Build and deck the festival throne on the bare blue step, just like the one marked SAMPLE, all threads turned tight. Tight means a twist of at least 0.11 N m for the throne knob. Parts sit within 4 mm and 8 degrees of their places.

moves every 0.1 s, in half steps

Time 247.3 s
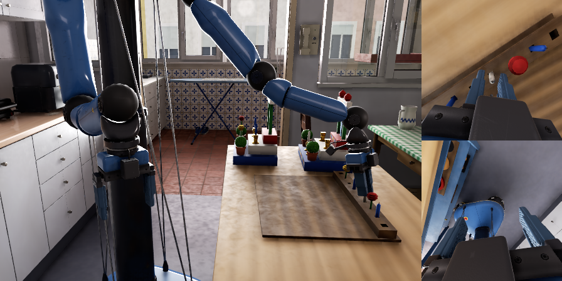C516 R455584415500600500418500443094e410542479 L618609488518597481427500432026e541521532

L503514496
L502508500
L500502500
hold
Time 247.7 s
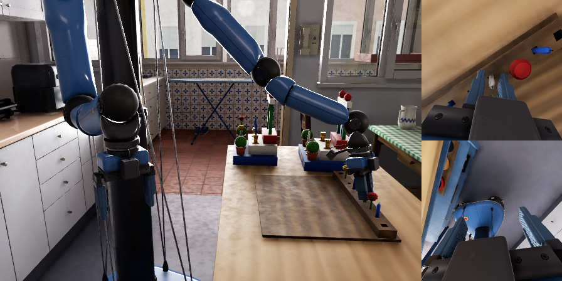C516 R455583415500600500418500443094e410542479 L619611488518597481427500432026e544519531

L500498500500500500474
hold
hold
hold
hold
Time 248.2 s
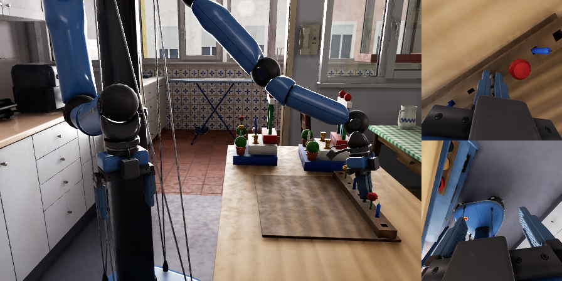C516 R455584415500600500418500443094e410542479 L619611488518597481427500432010e544519531

hold
hold
hold
L500476500
L500450502
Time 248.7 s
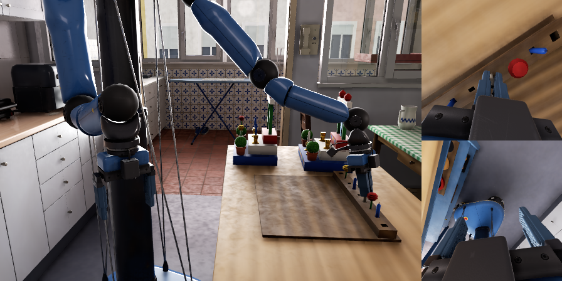C516 R455584415500600500418500443094e410542479 L619609488518597481427500432009e542520531

L500436512500496500500
L502434527500492500500
L505436554500488500500
L509440581500484500500
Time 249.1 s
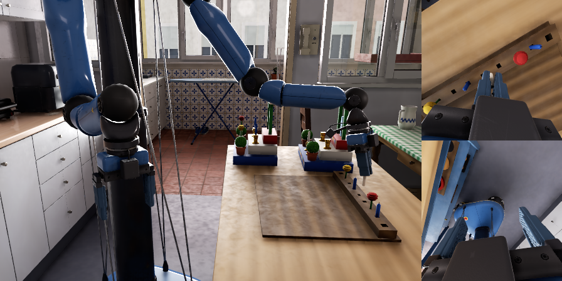C516 R455584415500600500418500443094e410542479 L619594494519596482431500428009e536527537

L508450597500482500500
L505460602500482500500
L503466606500482502500
L501472608502482500500
